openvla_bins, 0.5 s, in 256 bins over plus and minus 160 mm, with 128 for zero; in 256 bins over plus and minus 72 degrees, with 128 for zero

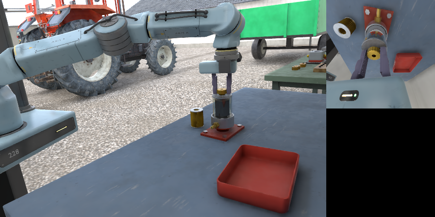R 191 -56 751, 8 95 30, 93 3 -37, 28. Base. Camera 324, -9 -95 -30

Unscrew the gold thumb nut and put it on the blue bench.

125 125 138 120 33 98 0 128 128 128
